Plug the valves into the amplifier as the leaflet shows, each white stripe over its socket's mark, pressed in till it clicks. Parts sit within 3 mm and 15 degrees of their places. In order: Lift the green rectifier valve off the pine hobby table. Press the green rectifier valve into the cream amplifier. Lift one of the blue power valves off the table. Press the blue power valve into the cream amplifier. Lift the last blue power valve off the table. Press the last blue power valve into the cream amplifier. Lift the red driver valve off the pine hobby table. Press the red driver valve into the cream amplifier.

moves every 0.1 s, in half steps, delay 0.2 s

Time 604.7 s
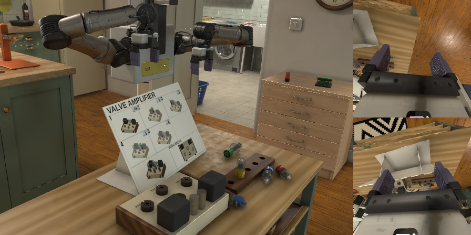C520 R468560577500600500562500578094e390533565 L527579634500600500562500578094e582545693

hold
R500496500 L500496500
R500486500e500486500 L500486500e500486500
R500472500e500472500 L500472500e500472500
R500460500e500460500 L500460498e500460500
R500452500e500456500 L500450500e500454500
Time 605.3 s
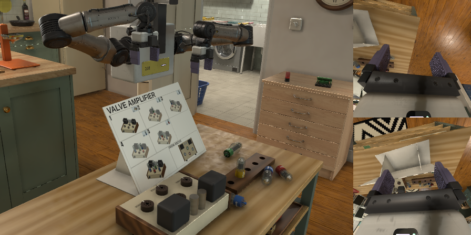C520 R468557577500600500562500578094e390530565 L527576634500600500562500578094e582542693

R500448500e502452500 L500448500e500452500
R500450500e500454500 L500452500e500452500
R500452500e500454500 L500454500e500454500
R500456500e500456500 L500456500e500456500
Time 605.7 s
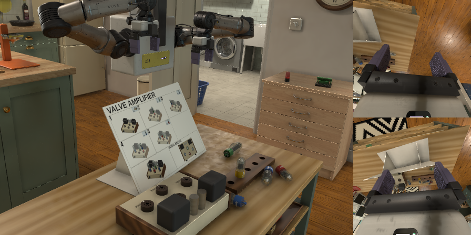C520 R468546577500600500562500578094e390520565 L527565634500600500562500578094e582531693

R500460500e500456500 L500458500e500458500
R500458500e500456500 L500458500e500456500
R500456500e500456500 L500456500e500456500
R500456500e500456500 L500456500e500456500
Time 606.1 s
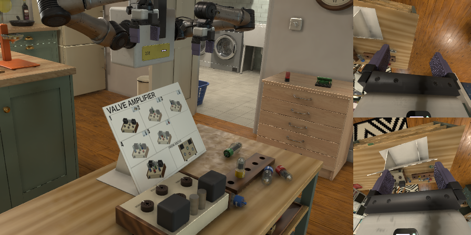C520 R468537577500600500562500578094e390510565 L527556634500600500562500578094e582522693

R500456500e500456500 L500456500e500456500
R500460500e500458500 L500460500e500458500
R500470500e498462500 L500468500e502464500
R500484500e498476498 L500482500e500480500
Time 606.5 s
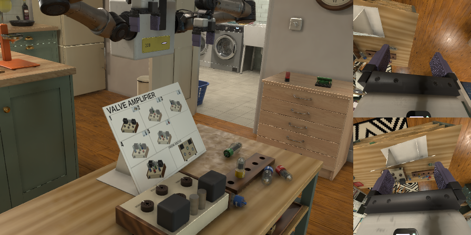C520 R468527577500600500562500578094e390501565 L527546634500600500562500578094e582512693

R500494500 Le500490500
hold
hold
hold
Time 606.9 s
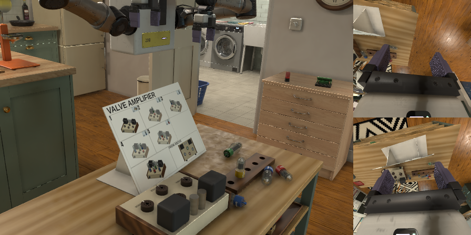C520 R468526577500600500562500578094e389498565 L527544634500600500562500578094e582510693

L500500500
B502500498
B507500493
B514500484
B522500475
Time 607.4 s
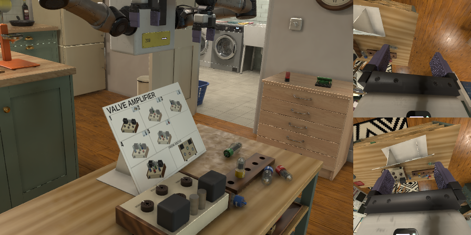C520 R468526577500600500563500578094e389498565 L527544633500600500563500578094e583510691

B530501467
B537502461
B544503454
B551505447
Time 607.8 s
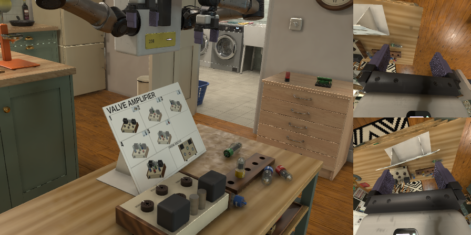C520 R466525569500600500570500571094e387498564 L531544619500600500570500571094e592510672

B556508441
B560511437
B564515434
B566519431
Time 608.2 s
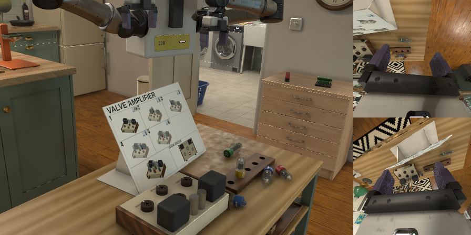C520 R464525556500600500581500558094e385498565 L537544594500600500581500558094e605510636

B567522429
B567526428
B564530429
B561533431
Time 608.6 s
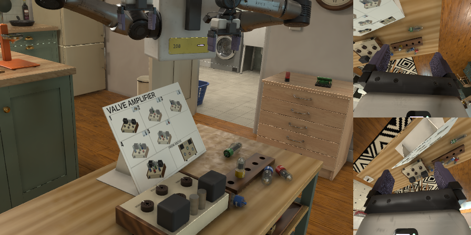C520 R463525544500600500592500540094e388498569 L542544566500600500592500540094e619510593

B557534433
B552534436
B546534441
B540533446
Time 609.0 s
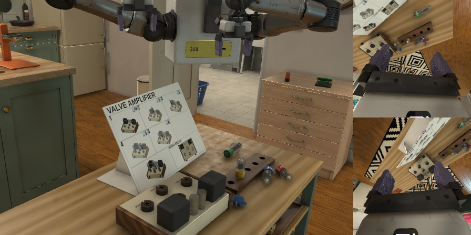C520 R465525537500600500598500521094e396498577 L546544543500600500598500521094e626510555

B534531452
B528527459
B522523466
B516518473
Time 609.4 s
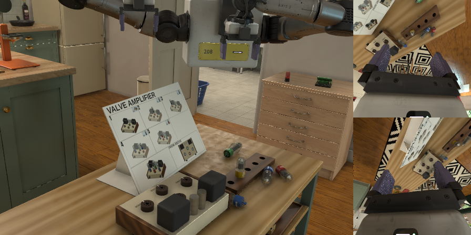C520 R467525535500600500600500506094e404498585 L548544530500600500600500506094e629510529

B511512482
B506506490
hold
hold
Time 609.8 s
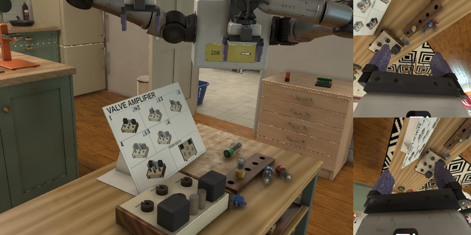C520 R468525535500600500600500500094e408498589 L549544525500600500600500500094e629510519

hold
hold
hold
R512500497498492500465 L500512506500502500460
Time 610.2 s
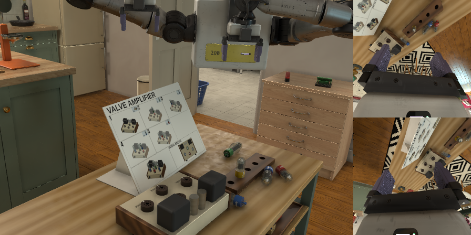C520 R467525536500600500600500500094e408498589 L548544525500600500600500500094e629510519

R526500497496482500500e507496480 L501526512500506500460
R550500491492466500500 L499550522500512500460
R571500486488452503500 L500570532500518500460
R589500483484444505500 L500586542500524500464
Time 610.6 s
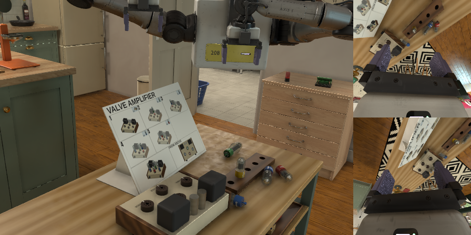C520 R473525535500600497599500514091e410496585 L548550527500600500600500496083e629513519

R599500481484440505500 L500594546500530500500
R603500481484438507500e557440439 L498598546500532500500
R603498481484438509500e565440439 L498598546500534500500
R603498481485438511500e571446438 L498598546500534500500
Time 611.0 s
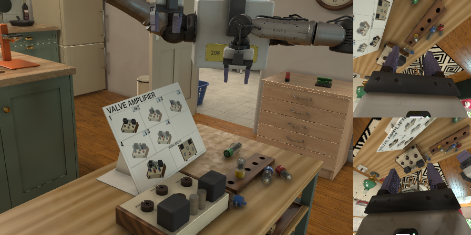C520 R493525531499599485584509554059e420484573 L548570537500600500597500475049e627525517

R603500481485440511500e577454436 L500598546500534500500
R603498481483440513500e583458438 L500598546500534500500
R603498481483440515500e587462439 L498598544500532500500
R603500481485440517500e593466443 L498598542500528500500
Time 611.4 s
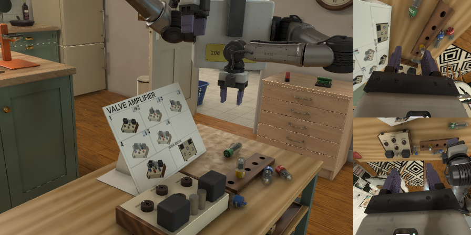C520 R515525527499596474551523583059e437473560 L548591547500600500587500451047e624539517

R605502479485440519500e599472447 L500598542500522502500
R603508481483442521500e602478451 L502598536500516502500
R601518481483442523500e604486453 L501594528500512500500
R589536481483444525500 L499574516
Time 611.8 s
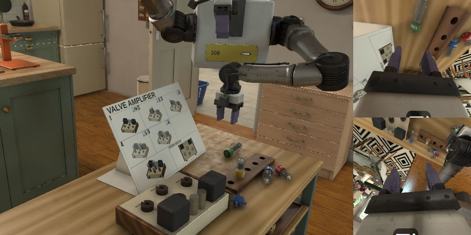C520 R538526523500593463507537593059e458467548 L548613555500600500578500437047e620553520

R573556484483444527500 L498554506
R546570490485448527500 L500534500
R520574495485452525500 L502520500
R502558496489464519500e525514483 L500508500
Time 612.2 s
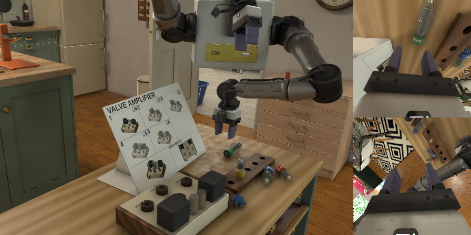C520 R553537521500588452462544581059e476469539 L547625557500600500576500435047e619561522

R498534498493478512500
R500516498496490506500
hold
R500500500
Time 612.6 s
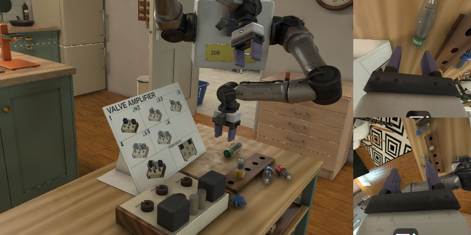C520 R554546520500585447443544570059e480471536 L547626557500600500576500435047e619561522

hold
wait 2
L506512496
L512526491
L517546489502500500500
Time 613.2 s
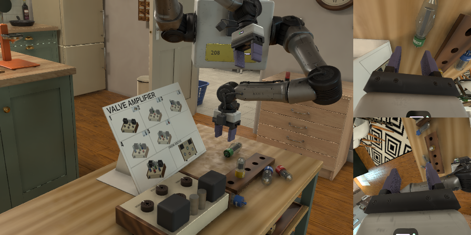C520 R554546520500585447443544570059e480471536 L548627557500600500576500435047e619562523

L519560489e517522511
L514562491e509524512
L506552496e503522510
L502536500e498518508
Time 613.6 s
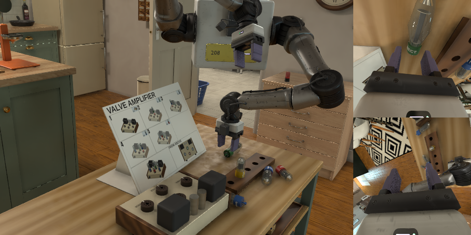C520 R554546520500585447443544570059e480471536 L551639555500600501576500435047e623566525

L500520500500500500460e498512506
L500510500500500500460
L500504498500500500460
hold
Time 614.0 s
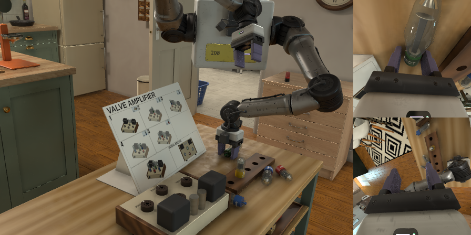C520 R554546520500585447443544570059e480471536 L551644555500600501576500435047e622569526

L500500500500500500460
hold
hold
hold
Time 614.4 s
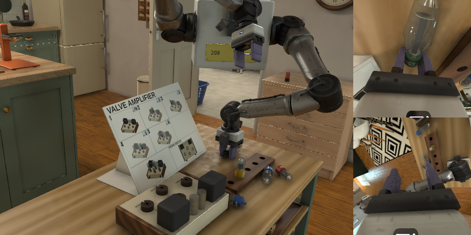C520 R554546520500585447443544570059e480471536 L552644555500600501576500435030e622569526

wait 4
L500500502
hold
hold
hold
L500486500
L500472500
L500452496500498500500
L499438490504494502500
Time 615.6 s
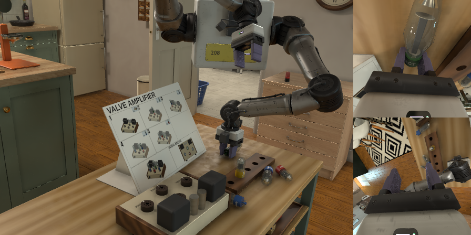C520 R554546520500585447443544570059e480471536 L551642555500600500576500435031e623568526

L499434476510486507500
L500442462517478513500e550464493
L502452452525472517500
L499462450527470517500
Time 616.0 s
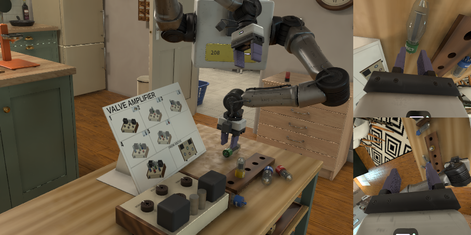C520 R554546520500585447443544570059e480471536 L551628550494600507582509443020e629561524

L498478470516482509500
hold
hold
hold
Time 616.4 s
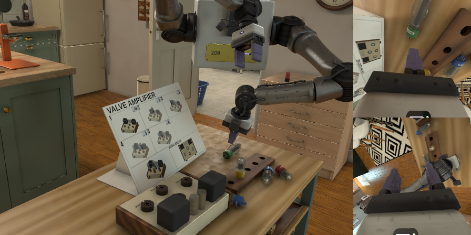C520 R554546520500585447443544570059e480471536 L551623544485597518587521457000e637559525

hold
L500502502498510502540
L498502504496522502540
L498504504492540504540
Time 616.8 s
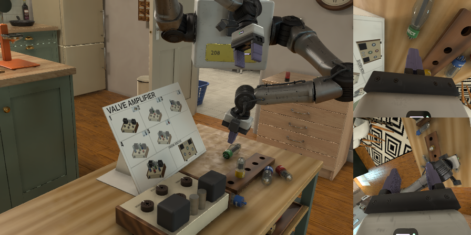C520 R554546520500585447443544570059e480471536 L551623544485597518586522454000e637559525

L498504502488556507540
L500506504486566509540
L500506506488568509539e483478489
L498506506488570507500
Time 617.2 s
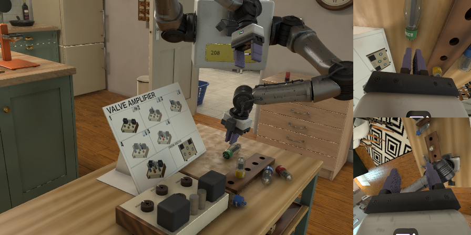C520 R554546520500585447443544570059e480471536 L551624545487598515562520424017e634556523

L498504504488570507500
L498504504488572507500
L500504506488572507500
L500504504488570507500
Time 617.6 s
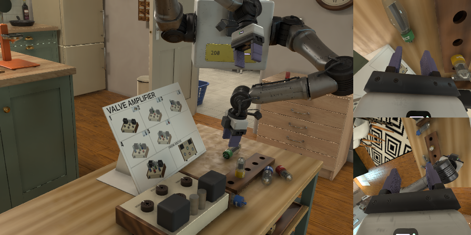C520 R554546520500585447443544570059e480471536 L551626546490599513514514402047e630552521

L500506504490570505500e475472489
L498506506490572505500
L498504504490572505500
L498504506490570505500
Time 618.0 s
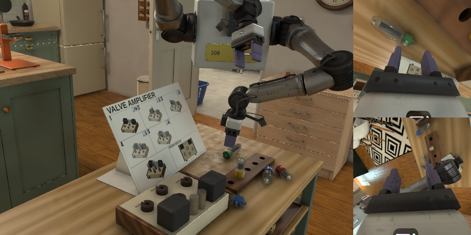C520 R554546520500585447443544570059e480471536 L551627547492599510461506408047e625547519

R500500500 L500504506492570502500
L498504506492572502500
L498504504492572502500e466470494
L500506506492572500500
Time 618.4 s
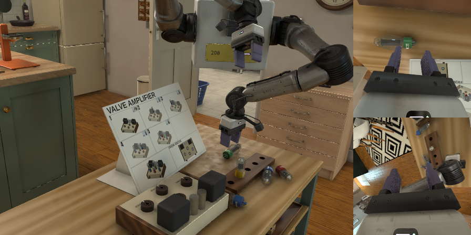C520 R554546520500585447443544570059e480471536 L550628548494600507420499441047e619542517

L500504504492572500500
L498504504494572500500
L498504506494572500500
L498506506494572500500
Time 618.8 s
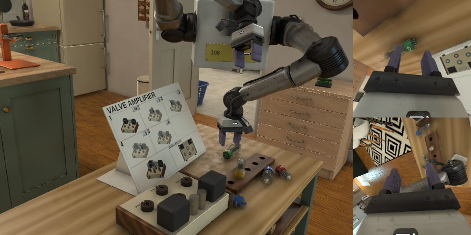C520 R554546520500585447443544570059e480471536 L550629549497600504400497490047e612536516

L500506506494570498500e480498501
L500504504496568498500
L500504506496564498500e488502501
L498504504496548498500e498518502
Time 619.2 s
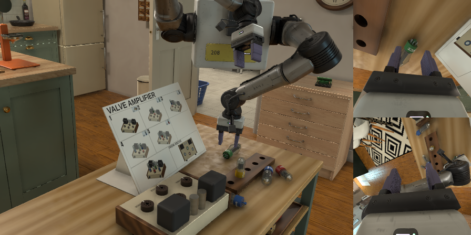C520 R554546520500585447443544570059e480471536 L550630551499600502409498542047e606534516

L498504506498530498500
L500502504500514500500
hold
L500500500500500500500
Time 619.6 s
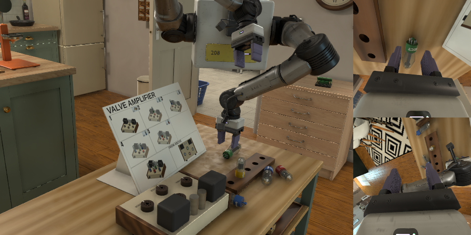C520 R554546520500585447443544570059e480471536 L550631552500600500423500564047e605536516

hold
L500502500
L500510500
L500520500
L500536500500502500500e512542503
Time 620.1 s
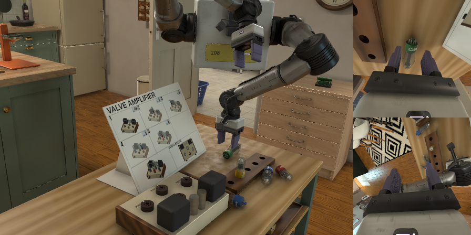C520 R554546520500585447443544570059e480471536 L550631552500600500423500564047e605536517

L502548498e522566509
L502546500e527568511
L502536500e525556511
L500524500e516540509
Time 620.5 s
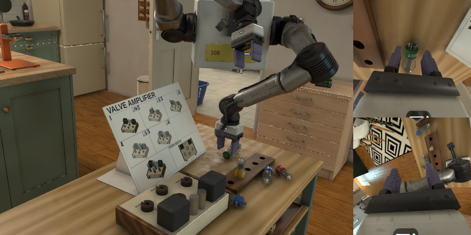C520 R554546520500585447443544570059e480471536 L550639551500600500424500565047e609548518

L500514500500500500460
L500508500500500500460
L500506500500500500460
L500502500
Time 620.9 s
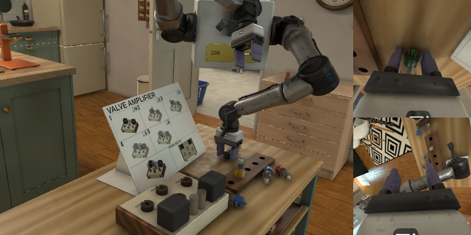C520 R554546520500585447443544570059e480471536 L550644552500600500424500565047e611553519

L500500500500500500460
L500500498500500500465
hold
hold
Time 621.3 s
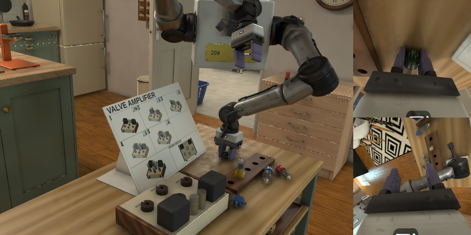C520 R554546520500585447443544570059e480471536 L550644552500600500424500565030e611554520

L500500500
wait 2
L500486500
L500472500
L500452496
L502440492504496502500
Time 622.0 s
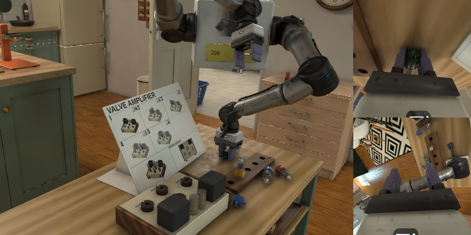C520 R554546520500585447443544570059e480471536 L550642551500600500424500565030e611551519

L501436480510486507500
L500442468517478513500
L500452456523472517500
R500500498 L499458450529468517500
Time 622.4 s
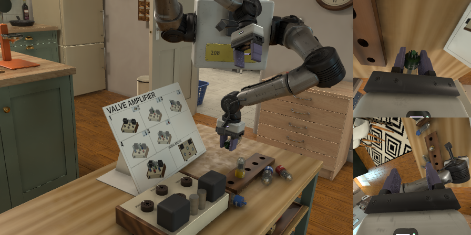C520 R553546520500585447443544570059e480471536 L550630548496600505420494559030e619543517

R500506492500492504500 L501462444531466516500
R499512486501482512500 L501466442533466514500
R501524488499468522500 L501470442535466512500
R502532494499454528500 L499472442535468512500
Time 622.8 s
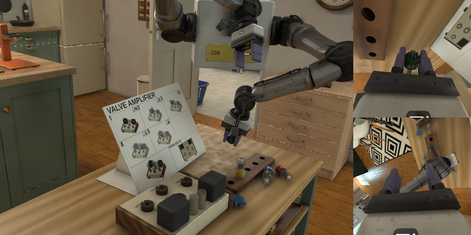C520 R553547519501585447440542568059e480472535 L550621537481596522410474535030e634541519

R500538498502444534500 L501474440535468510500
R500538500500442536500e518506493 L501474440536470508500
R500540500500440538500e522504493 L501472440538470506500
R500538498500440538500e520506493 L501472440540472506500
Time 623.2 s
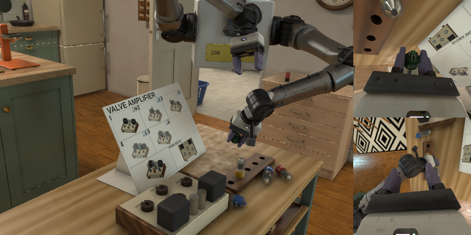C520 R554554518500585447413526541059e483474533 L551615525466585540408461504030e641546523

R500538498500440536500e520506493 L501472438540474506500
R498538498500442536500 L501472438542476504500
R500538496500442538500 L501470440540478502500
R500538492500442536500 L501474442538480500500e472512495
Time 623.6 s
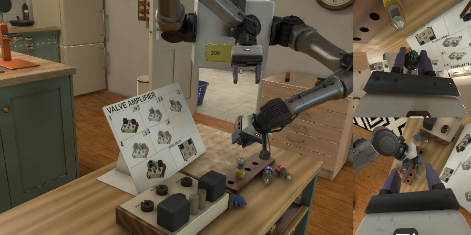C520 R554562517500585447400499498059e488476532 L551609511452569555412460474030e640551524

R499536490502448532500 L502478452530486498500e470506494
R499534488501458526500 L500486468518492499500e478504495
R499536484501474516500 L499494486508496500500e490502499
R501538482500488508500 L502498496e498500500
